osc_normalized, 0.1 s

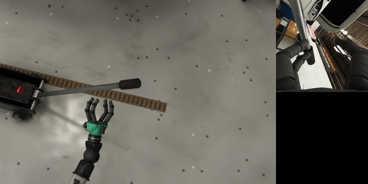R 157 825 654, -5 93 38, -69 -31 66, 59, tips 18 -38 147, 18 37 147, -18 37 147, -18 -38 147. Camera 335 353 2126, -2 36 -93, 97 22 7

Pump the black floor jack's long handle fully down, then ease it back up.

[0.000, 0.000, -0.061, 0.000, 0.000, 0.000, 0.05, 0.000, 0.000, 0.000, 0.000, 0.000, 0.000, 0.000, 0.000, 0.000, 0.000, 0.000, 0.000]
